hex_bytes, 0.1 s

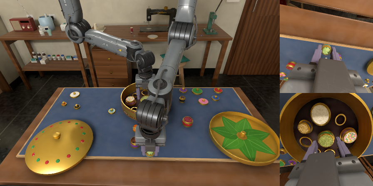R 15 532 673, 0 100 0, -100 0 5, 64. L 22 532 351, 0 100 9, -100 0 6, 32. Base. Camera 596, -2 60 80, 100 3 0

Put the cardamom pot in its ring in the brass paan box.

8108767638008008005176EE7F67A780483E844FED800800800
